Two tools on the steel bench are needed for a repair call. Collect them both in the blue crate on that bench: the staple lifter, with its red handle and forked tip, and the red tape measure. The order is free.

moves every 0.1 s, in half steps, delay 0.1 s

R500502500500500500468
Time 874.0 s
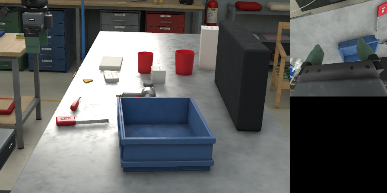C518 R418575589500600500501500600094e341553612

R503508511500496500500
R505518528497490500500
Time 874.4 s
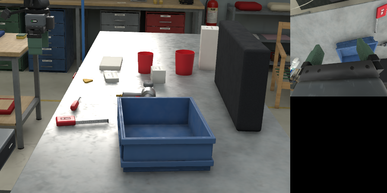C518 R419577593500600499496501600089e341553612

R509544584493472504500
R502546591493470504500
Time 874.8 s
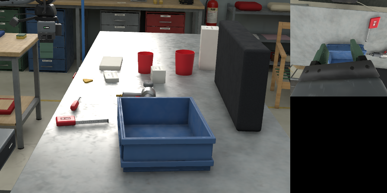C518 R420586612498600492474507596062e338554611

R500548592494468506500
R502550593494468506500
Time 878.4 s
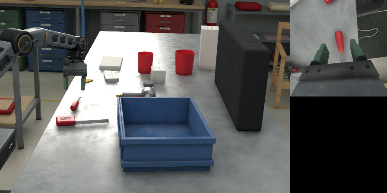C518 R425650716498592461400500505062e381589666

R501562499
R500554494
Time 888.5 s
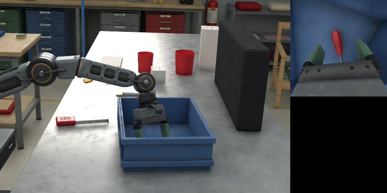C518 R509653604520592467414500449088e416598615

R456416526501488504500
R440436542503478506500
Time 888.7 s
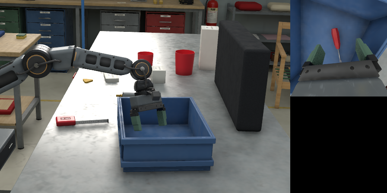C518 R506641605520593468415500447088e412591615

R426458556503472506500
R419482565504468507500
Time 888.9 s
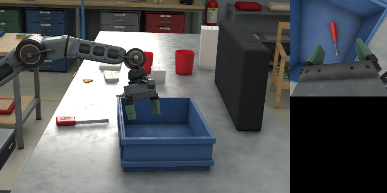C518 R500634610521593470420499440088e405582616

R417498570504464507500
R416502571504462507500
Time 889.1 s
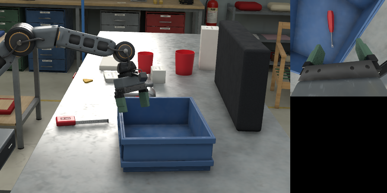C518 R491631617522594474428498431088e397573618

R417502570504462507500
R418504571503462506500
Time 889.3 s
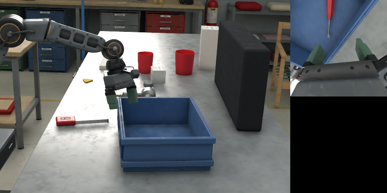C518 R481631625523595479438498421088e388567619

R417504572504464504500
R417504572504464504500
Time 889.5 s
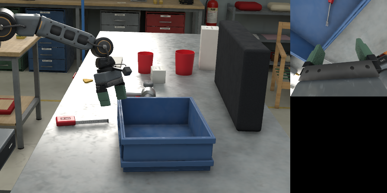C518 R472631632524595483451497413088e381563620

R418506571503462503500
R418510571503462503500
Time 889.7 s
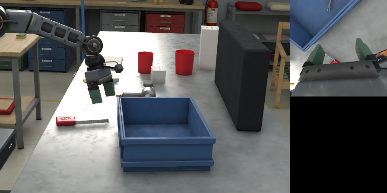C518 R463631640525596488463498407088e373559620

R420516570503464503500
R418522571501464501500
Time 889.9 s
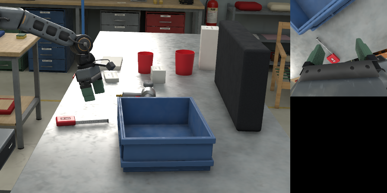C518 R453632648526596492477498403088e367557620

R423530570503464500500
R426536567503464500500
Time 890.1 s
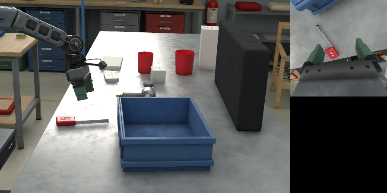C518 R444634656527596496491499400088e362556620

R428542561501468501500
R434548556500470503500
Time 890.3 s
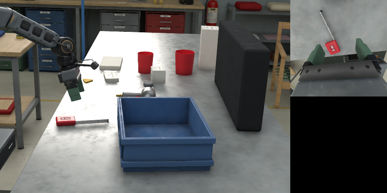C518 R436638663527596501505499400088e358555620

R450546546500476503500
R467536532501484501500
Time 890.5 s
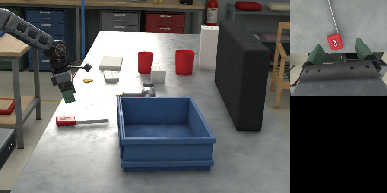C518 R428643669526596503516499401088e357555621

R483522517
R494510506501498501500
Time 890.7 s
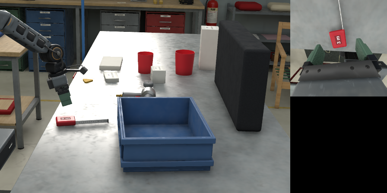C518 R424647673526596505522499403088e357555622

R500504500
hold
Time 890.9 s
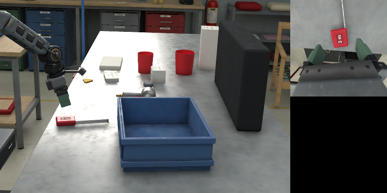C518 R423647673525597506523500403088e358555622

hold
hold
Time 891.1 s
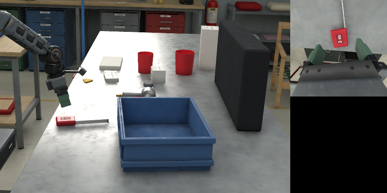C518 R423647673525597506523500403088e358555622

R500520500
R501538501
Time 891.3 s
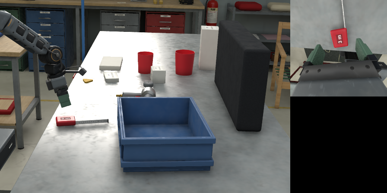C518 R423648673525597506523500403088e358555622

R503554503501500499500
R503562503
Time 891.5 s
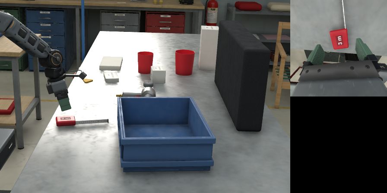C518 R424653674525597506523500403088e359556624

R501562501
R501554501
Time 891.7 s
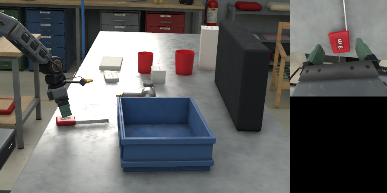C518 R424660674526596507523500403088e363557627

R503542500
R501530499
